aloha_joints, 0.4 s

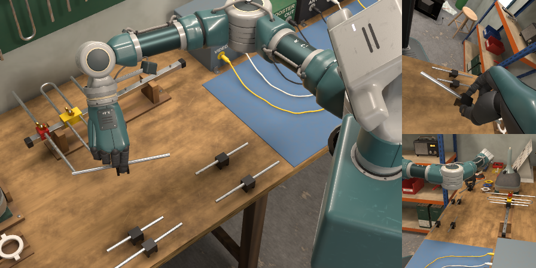R joints 83 40 -84 82 121 -84 -82, 521 -93 151, 1 0 -100, -52 85 0, 7, tips 15 31 124, 15 63 125, 7 44 64, -10 41 57, -21 41 52. Torso joints 619. Base. Camera 145 559 1086, 19 -63 -76, -96 -30 0
[1.452, 0.703, -1.467, 1.432, 2.109, -1.468, -1.425, 0.08, 0.015, 0.031, 0.124, 0.015, 0.063, 0.125, 0.007, 0.044, 0.064, -0.010, 0.041, 0.057, -0.021, 0.041, 0.052, 0.619, 0.000, 0.000, 0.000]

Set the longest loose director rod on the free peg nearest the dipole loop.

[1.462, 0.805, -1.471, 1.334, 2.117, -1.399, -1.346, 0.00, 0.016, 0.046, 0.120, 0.018, 0.049, 0.121, 0.007, 0.045, 0.063, -0.010, 0.043, 0.056, -0.022, 0.042, 0.051, 0.618, 0.000, 0.000, 0.000]
